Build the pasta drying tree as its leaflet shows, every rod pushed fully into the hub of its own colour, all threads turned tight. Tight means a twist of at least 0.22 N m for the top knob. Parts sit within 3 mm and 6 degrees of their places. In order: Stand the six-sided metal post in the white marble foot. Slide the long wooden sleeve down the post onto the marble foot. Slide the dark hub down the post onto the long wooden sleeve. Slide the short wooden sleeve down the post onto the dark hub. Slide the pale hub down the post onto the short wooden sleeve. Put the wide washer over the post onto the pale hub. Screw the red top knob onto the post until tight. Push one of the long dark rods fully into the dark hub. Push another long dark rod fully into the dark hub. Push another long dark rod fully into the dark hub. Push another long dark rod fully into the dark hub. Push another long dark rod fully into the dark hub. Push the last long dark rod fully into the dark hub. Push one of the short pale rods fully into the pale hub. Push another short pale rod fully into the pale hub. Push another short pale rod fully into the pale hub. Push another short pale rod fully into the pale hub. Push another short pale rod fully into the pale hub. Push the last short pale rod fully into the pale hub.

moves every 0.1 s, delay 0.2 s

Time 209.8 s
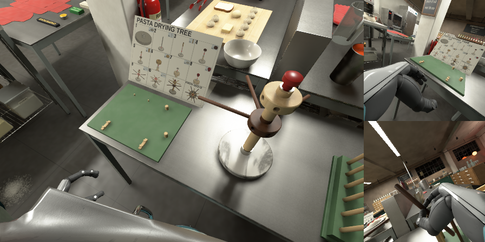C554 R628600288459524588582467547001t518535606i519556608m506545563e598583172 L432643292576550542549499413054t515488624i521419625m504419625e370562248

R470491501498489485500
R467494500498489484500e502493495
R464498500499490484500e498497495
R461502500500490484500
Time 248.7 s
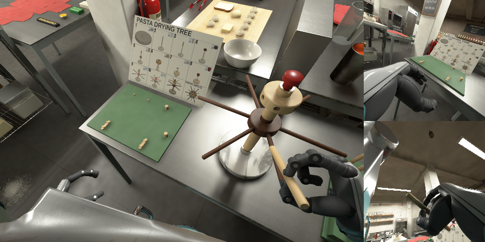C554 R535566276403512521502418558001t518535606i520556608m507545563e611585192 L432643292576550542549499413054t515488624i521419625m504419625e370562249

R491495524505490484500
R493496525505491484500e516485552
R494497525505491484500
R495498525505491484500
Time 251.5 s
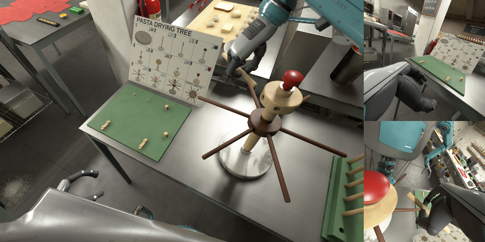C554 R539579346515598509410517461001t519534606i520555608m507545563e574536291 L432643292576550542549499413054t515488624i521419625m504419625e370562248

R511506505505494490500
R511504498503496494500e513497498
hold
hold
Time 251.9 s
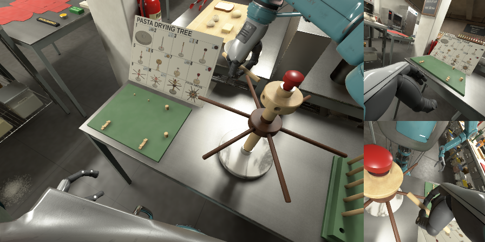C554 R544582352530593519419536453001t519534606i520555608m507545563e570533291 L432643292576550542549499413054t515488624i521419625m504419625e370562249

R499500500
hold
hold
hold
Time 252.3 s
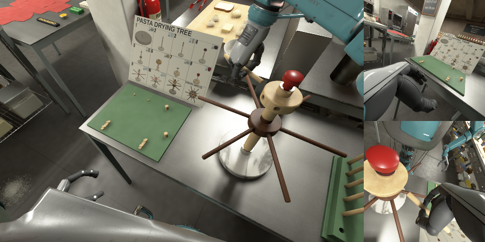C554 R544582351531593519420537453001t519534606i520555608m507545563e570533291 L432643292576550542549499413054t515488624i521419625m504419625e370562248

R501500497502499501500
R503500493503498502500
R506500489503499502500
R507500487502500502500
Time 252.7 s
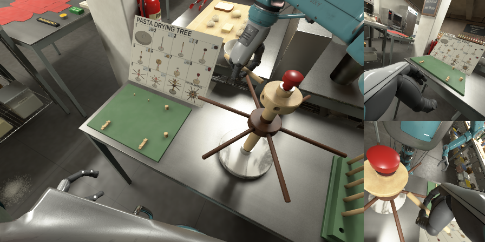C554 R545582350530593522420537453001t519534606i520555608m507545563e576533290 L432643292576550542549499413054t515488624i521419625m504419625e371562248

R508500487
R508500487
R508500487
R507500489
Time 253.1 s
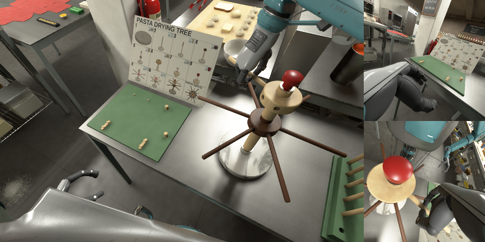C554 R548582345529593524420537453001t519534606i520555608m507545563e586534287 L432643292576550542549499413054t515488624i521419625m504419625e370562249

R504499493
hold
R500500500
hold
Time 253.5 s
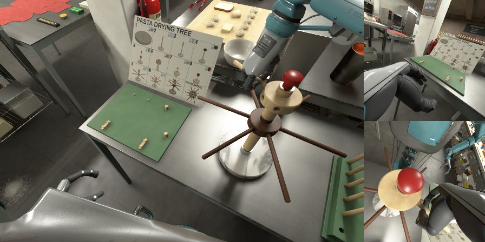C554 R550582341528593524420537453001t519534606i520556608m507545563e590535285 L432643292576550542549499413054t515488624i521419625m504419625e370562249

hold
hold
Rt501503499i500496498
Rt499500500i500499500
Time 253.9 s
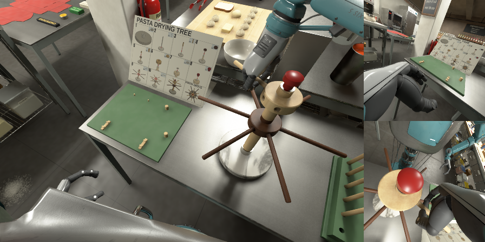C554 R550582341528593524420537453001t519534606i520556608m507545563e590535285 L432643292576550542549499413054t515488624i521419625m504419625e370562249

Rt500499500i500501500
Rt500498500i500501500
Rt500497500i500502499
Rt500497500i500503499
